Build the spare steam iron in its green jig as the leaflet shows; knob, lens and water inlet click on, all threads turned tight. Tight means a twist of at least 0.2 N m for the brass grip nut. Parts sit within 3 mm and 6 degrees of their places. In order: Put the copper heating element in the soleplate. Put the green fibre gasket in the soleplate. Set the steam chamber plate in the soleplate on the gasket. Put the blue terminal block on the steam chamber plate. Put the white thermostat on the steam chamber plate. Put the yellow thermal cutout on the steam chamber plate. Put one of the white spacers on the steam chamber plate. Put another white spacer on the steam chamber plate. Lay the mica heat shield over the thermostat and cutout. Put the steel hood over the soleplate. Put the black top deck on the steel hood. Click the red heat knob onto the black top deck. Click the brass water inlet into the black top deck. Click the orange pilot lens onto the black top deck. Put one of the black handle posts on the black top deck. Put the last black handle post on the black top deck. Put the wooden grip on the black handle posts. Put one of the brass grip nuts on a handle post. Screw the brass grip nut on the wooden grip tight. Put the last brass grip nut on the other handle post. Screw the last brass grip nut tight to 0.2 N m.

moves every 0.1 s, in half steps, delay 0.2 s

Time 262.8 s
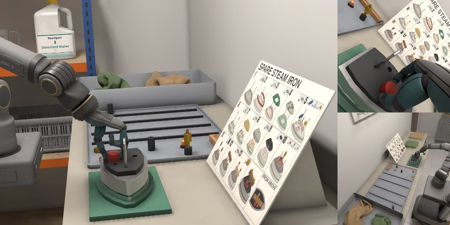C514 R466594536503600496599498515013t518521604i513557605m505538553e370523557

Rt498493500i500507500m500499503
Rt496494500i500507500m500499506
Rt496496500i500504500m500499506
Rm500500505
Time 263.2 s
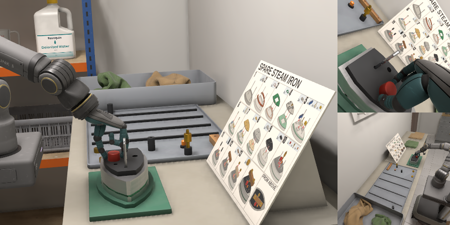C514 R466593536503600496599498515017t518519604i513560605m505537554e370522557

R500490500t498504500i500497500m500500504
R500476500t499510499i501491499m500500501
R501454502t499503500i500498500m500500502
R504432505t500497501i500502501
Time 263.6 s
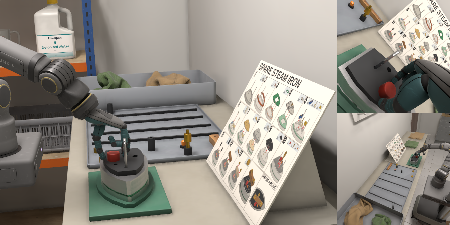C514 R466593536503600496599498515022t514516604i513563605m505536561e370522557

R514414517
R528402536e511474530
R548416561501500502500t500499500
R565448586
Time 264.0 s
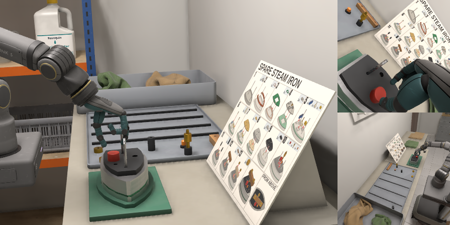C514 R466584536503600496599498515019t513517605i513562606m505536562e369520560

R578482602504500502500
R584510610
R585524611504498502500
R585534611
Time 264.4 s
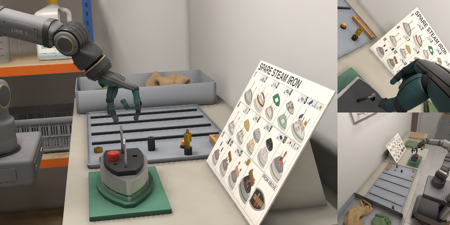C514 R477574550502600497599499515021t513516605i513562606m505536563e377515566

R583538612
R583540612501500502500
R582542611503500500500
R582544611
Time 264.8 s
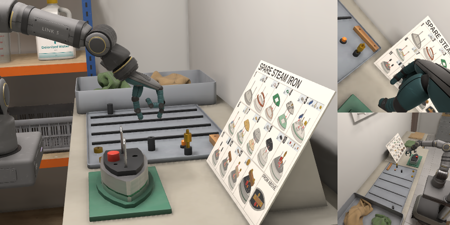C514 R488578565501600498599500515021t513516605i513562606m505536563e387515569

R577542605
R569538594
R555530576500500500500
R542522556
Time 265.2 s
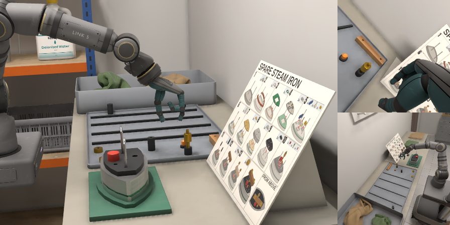C514 R502586584500600499599500515021t513516605i513562606m505536563e403518575

R528514536
R516508520
hold
hold
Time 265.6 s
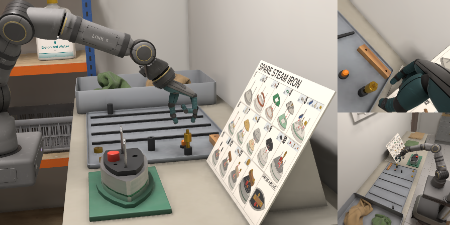C514 R509589593500600499599500515021t513516605i513562606m505536563e409520577

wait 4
R499500498
hold
hold
hold
R501508502501500502500
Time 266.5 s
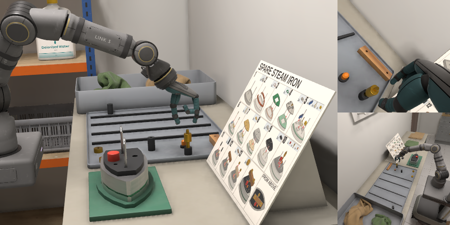C514 R509590594500600499599500515021t513516605i513562606m505536563e409520578

R502518506
R503532513
R504542518
R504548518
R504546512
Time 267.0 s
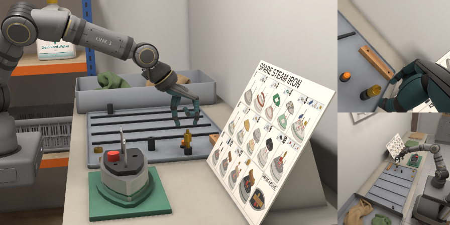C514 R509592595499600500599501515021t513516605i513562606m505536563e410521578

R503536508
R502524503
R501514502
hold
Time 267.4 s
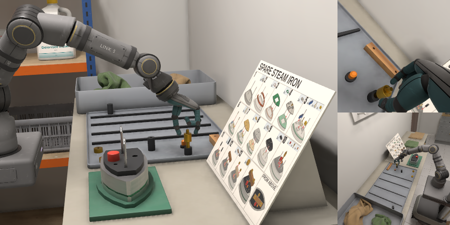C514 R510600597499600500599501515021t513516605i513562606m505536563e414523579

hold
hold
hold
Rt500505500i500494500
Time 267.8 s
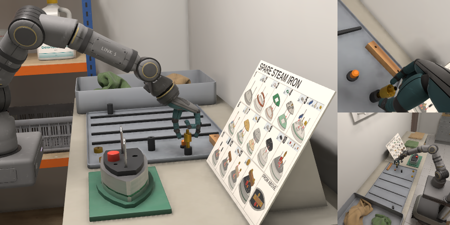C514 R510601597499600500599501515021t513516605i513562606m505536563e414523579

hold
Rt500505500i500494500
Rt500505500i500493500
Ri500493500
Rt499504500i500493500
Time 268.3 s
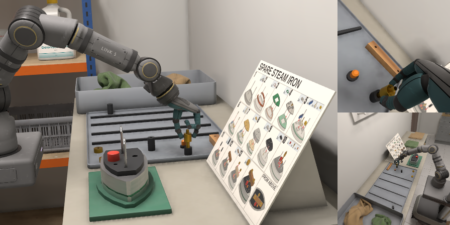C514 R510601597499600500599501515012t513521605i513556606m505536563e414523579

Rt500503499i501495498
Rt501510497i502490496m500500498
Rt502516495i503485494m500500497
Rt501517494i502485494
